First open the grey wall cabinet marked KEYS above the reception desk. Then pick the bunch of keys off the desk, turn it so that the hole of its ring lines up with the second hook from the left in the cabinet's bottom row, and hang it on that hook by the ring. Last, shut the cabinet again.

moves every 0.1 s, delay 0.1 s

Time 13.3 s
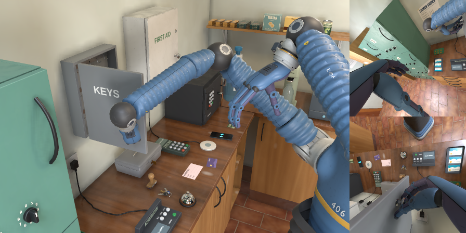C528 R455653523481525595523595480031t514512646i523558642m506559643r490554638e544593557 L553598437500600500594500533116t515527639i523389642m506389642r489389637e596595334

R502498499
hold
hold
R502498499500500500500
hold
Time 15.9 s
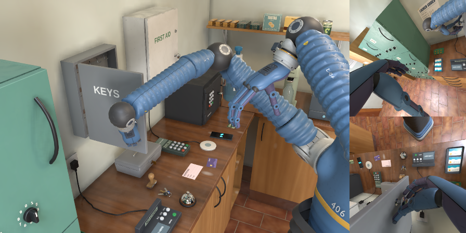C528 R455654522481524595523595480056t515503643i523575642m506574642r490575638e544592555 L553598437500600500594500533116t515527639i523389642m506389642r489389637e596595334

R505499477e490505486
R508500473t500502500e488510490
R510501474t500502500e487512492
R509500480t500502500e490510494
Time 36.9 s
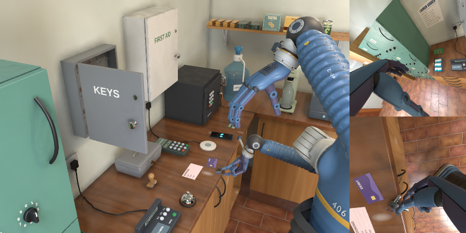C528 R566770599411542484542591508010t516522645i515560642m506535579r491532571e717757575 L553598437500600500594500533116t515527639i523389642m506389642r489389637e596595333

Rt499504500i500495500
Rt499504500i500495500
Ri500495500
Rt498504500i499495500
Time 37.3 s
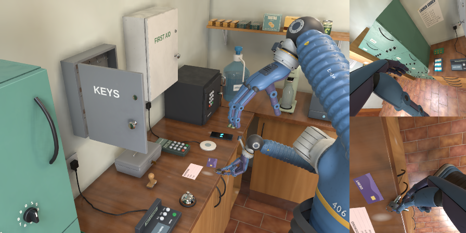C528 R566770599411542484542591508005t516525645i516555642m506535579r491532571e717757575 L553598437500600500594500533116t515527639i523389642m506389642r489389637e596595334

Rt499503499i500495500m500499502
Rt499503499i500495500
Rt499504499i500494500
Rt499505499
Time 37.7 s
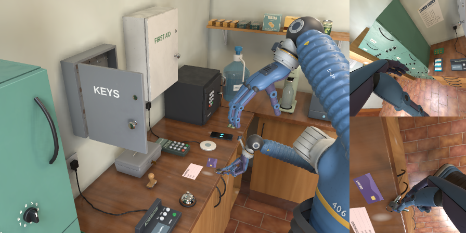C528 R566770599411542484542591508000t516527644i515550643m506535580r491532571e717757575 L553598437500600500594500533116t515527639i523389642m506389642r489389637e596595333

R501496499t499505498
R502492499t499501499i500497498
R502488499t499503499i501492496m500500499r500500498
R502485498t499506500i502487494m501500496r500500496
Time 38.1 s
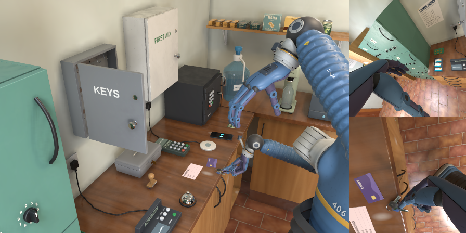C528 R567769599411542484542591508000t517532644i515548643m506535581r491532571e717756575 L553598437500600500594500533116t515527639i523389642m506389642r489389637e596595333

R502487498i502489495
R502490499t498503500i501494498m500500496r500500496
Rt498503500i501496499m500500496r500501496
R501497499m500500496
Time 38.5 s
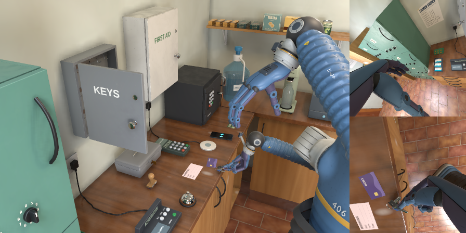C528 R567764599411542484542591508000t517532644i515544642m507535578r491532566e717755577 L553598437500600500594500533116t515527639i523389642m506389642r489389637e596595333

Rm500500496r500501498
Rr500501498
Ri500495497m500500496
R498496499t499504500r500501499
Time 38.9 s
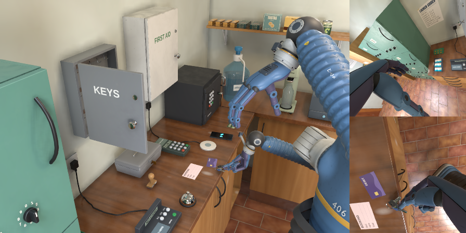C528 R567764598411542484542591508000t516531644i515545643m506536577r491533562e717755577 L553598437500600500594500533116t515527639i523389642m506389642r489389637e596595333

R494493499i501495497
R486486499501499501500t498505500m500500496r500501499
R477479499
R469473499501500501500i501494498
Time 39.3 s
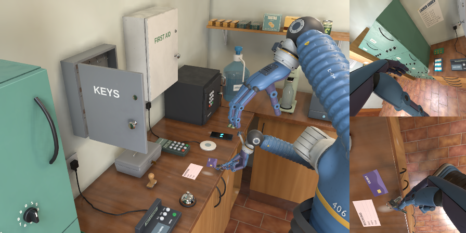C528 R564762598411542484541591508000t516531644i515545642m506536576r491534561e714755581 L553598437500600500594500533116t515527639i523389642m506389642r489388637e596595333

R463468498502500502500t499503500i501495498
R459465498m501500496
R458463498502500502500r500499501
R458463498503500502500i500496498
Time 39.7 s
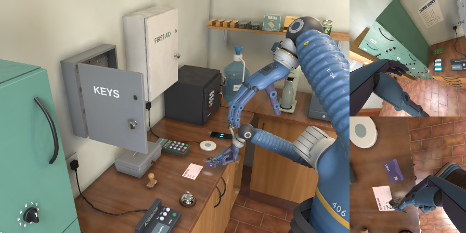C528 R549749598410541484540591510000t516531644i516545642m506536576r491535561e696755597 L553598437500600500594500533116t515527639i523389642m506389642r489389637e596595334

R459463498
R459463498502500502500
R459464498502500502500
R459464498502499502500t498505499i501494497m500500496
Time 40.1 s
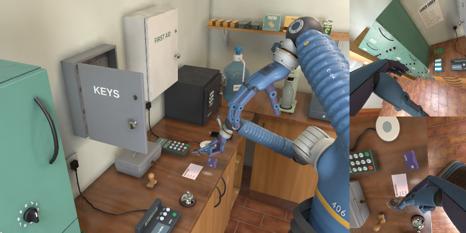C528 R528733598409539486537592514000t517532644i515545642m507536575r491534562e667749616 L553598437500600500594500533116t515527639i523389642m506389642r489389637e596595333

R459464498502499502500t498506500i502493497r500501498
R459464496502500503500
R459465494503501504500t498504500i501495498m500500496r500501498
R459467490503501505500t498502499i500496498r499500500
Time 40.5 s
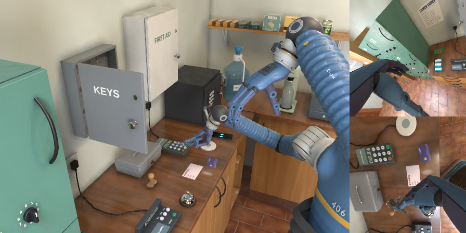C528 R512720597408537486535592516000t517532644i516545642m506535575r491534560e650742624 L553598437500600500594500533116t515527639i523389642m506389642r489389637e596595333

R458470486502501507500t498503500i500495498r500500501
R458472484502501508500t498505500m501500496
R458472482503501509500t498506500i501493497
R458473481503501509500t498507499i501492496r500500499e463471510
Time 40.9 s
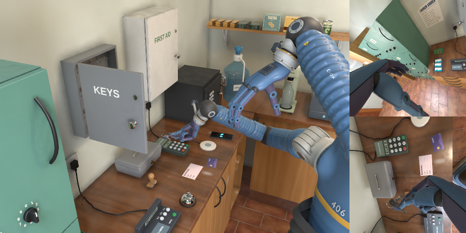C528 R493707592405530489527594519000t516532644i515545642m506536574r491535560e631732631 L553598437500600500594500533116t515527639i523389642m506389642r489389637e596595333

R458473481503501509500t498508499i501491495r500501498e464468509
R458474481503501509500t498509499i502490495m500500496e465467508
R458473481502501510500r500501498e465464506
R458474481502501510500e466460505
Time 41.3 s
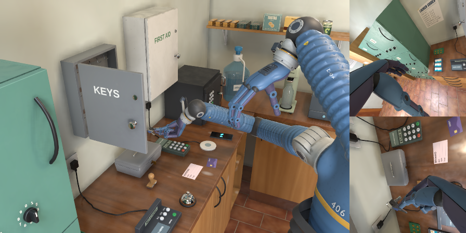C528 R473696585402518491516596523000t517532644i515545642m507536573r491536559e614718635 L553598437500600500594500533116t515527639i523389642m506389642r489388637e596595333

R458473481503501509500
R458473481503501509500
R457473481502501509500
R457474482502501509500
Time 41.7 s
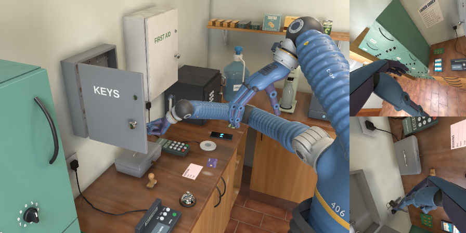C528 R454685577400505494503596526000t516533644i515545642m506536572r491536558e599698636 L553598437500600500594500533116t515527639i523389642m506389642r489389637e597596333

R458475483503501509500
R460479487502501507500
R463483493502501505500
R468488499501500504500
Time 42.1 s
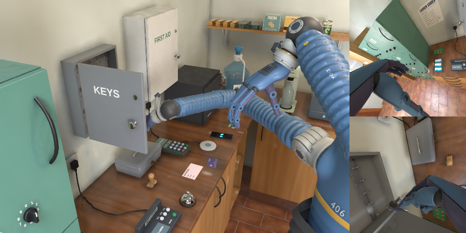C528 R435674571400493496492595530000t516533644i515545642m506536572r491536557e586671634 L553598437500600500594500533116t515527639i523389642m506389642r489388637e597595333

R474493505
R481497507500500501500e489486493
R488497506
R494498504
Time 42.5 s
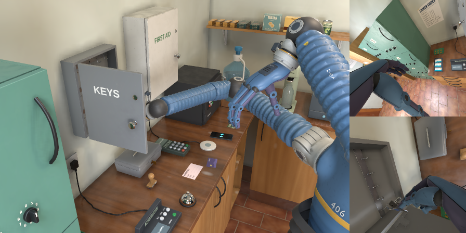C528 R423671572401489496489595531000t516533644i515545642m506536572r491536557e579658630 L553598437500600500594500533116t515527639i523389642m506389642r489389637e597595333

hold
hold
hold
hold
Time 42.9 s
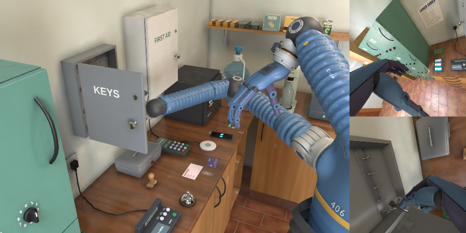C528 R421671573401490496489595531000t516533644i515545642m506536572r491536557e578657629 L553598437500600500594500533116t515527639i523389642m506389642r489389637e597595333

R502498499t499507500i501493497m501500496
R503498499t499505500i501494498
Rt499503500i501496498r500500501
Rt498501500r500499502
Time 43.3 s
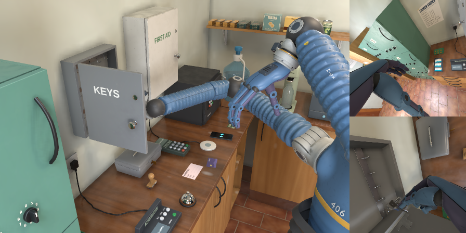C528 R421671573401490496489595531000t516533644i515545642m507536572r491536557e578657629 L553598437500600500594500533116t515527639i523389642m506389642r489388637e597595333

Ri500496498m500500498r500498503
R502497499
Rm500500499r500499502
R501497500
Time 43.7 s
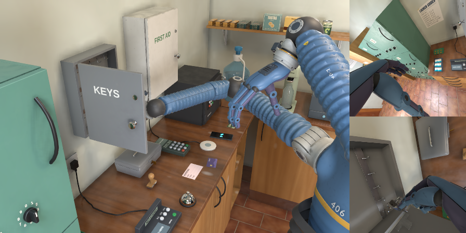C528 R421671573401490496489595531000t516531644i515546642m506535572r491534561e579657629 L553598437500600500594500533116t515527639i523389642m506389642r489389637e597595333

R498498501
R494499503500500501500
R489499505499500502500
R486499507499500502500
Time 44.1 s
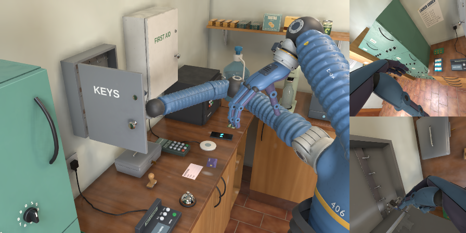C528 R420671574401489496488594531000t516531644i515546642m506535572r491534561e578656629 L553598437500600500594500533116t515527639i523389642m506389642r489389637e597595333

R485500507499500502500
R486500507499500503500
R489501506499500503500
R493504504500500503500
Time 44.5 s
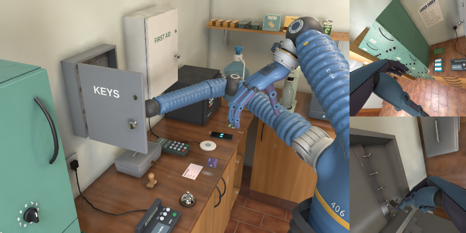C528 R413672577401485496485595529000t516531644i515546642m506535572r491534561e575653627 L553598437500600500594500533116t515527639i523389642m506389642r489389637e597595333

R496505502501500504500
R499505501502500504500
R500506500502499504500
R500505500502500503500
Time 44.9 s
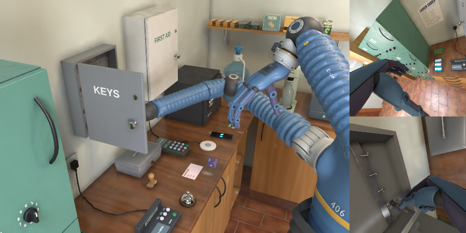C528 R410675578402480496480593530000t516531644i515546642m506535572r491534561e574653626 L553598437500600500594500533116t515527639i523389642m506389642r489388637e597595333

R501503500501500502500
R501500499501500502500t498504500i501495499r500500501
Ri501496499
R502497499500500500500i501495498
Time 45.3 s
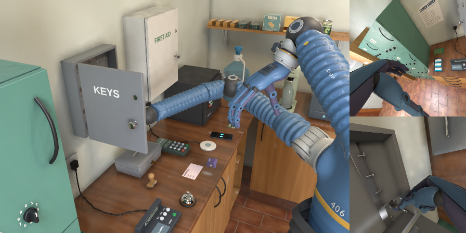C528 R409677578403477495477592532000t516532644i515545643m506535572r491534562e573654626 L553598437500600500594500533116t515527639i523389642m506389642r489388637e597595333

hold
hold
Ri500496499m500500499
Rt499501500i500499500
